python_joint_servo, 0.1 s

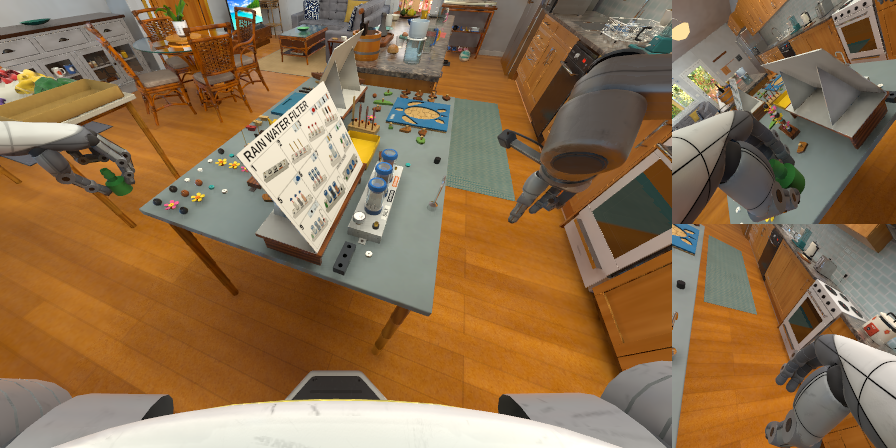R joints 118 92 -117 128 -108 88 -65, 459 -400 243, 0 0 -100, 50 -87 0, 46, tips 14 20 134, 26 82 136, 7 82 135, -11 43 71. L joints 94 119 -90 127 123 -43 -22, 480 441 302, 11 -9 -99, -76 64 -14, 24, tips 15 -30 134, 25 -70 136, 7 -71 135, -11 -47 60. Torso joints 719. Base. Head 0 50. Camera 129 1 593, 64 0 -77, 0 -100 0
right.servo_j([2.067, 1.614, -2.040, 2.239, -1.879, 1.528, -1.130])
right.gripper.move(0.046)
right.move_thumb(0.014, 0.020, 0.134)
right.move_index(0.026, 0.082, 0.136)
right.move_middle(0.007, 0.082, 0.135)
right.move_ring(-0.011, 0.043, 0.071)
left.servo_j([1.639, 2.069, -1.567, 2.213, 2.138, -0.751, -0.380])
left.gripper.move(0.024)
left.move_thumb(0.015, -0.030, 0.134)
left.move_index(0.025, -0.070, 0.136)
left.move_middle(0.007, -0.071, 0.135)
left.move_ring(-0.011, -0.047, 0.060)
torso.move(0.719)
base.move(0.000, 0.000, 0.000)
head.move(-0.001, 0.874)

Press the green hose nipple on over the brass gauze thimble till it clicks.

right.servo_j([2.066, 1.615, -2.040, 2.238, -1.879, 1.527, -1.131])
right.move_thumb(0.014, 0.019, 0.134)
right.move_index(0.026, 0.082, 0.135)
right.move_middle(0.007, 0.082, 0.134)
right.move_ring(-0.011, 0.043, 0.070)
left.servo_j([1.639, 2.068, -1.566, 2.214, 2.137, -0.752, -0.378])
left.gripper.move(0.009)
left.move_thumb(0.015, -0.044, 0.130)
left.move_index(0.024, -0.063, 0.134)
left.move_middle(0.007, -0.066, 0.133)
left.move_ring(-0.011, -0.046, 0.060)
base.move(-0.023, -0.061, 0.063)
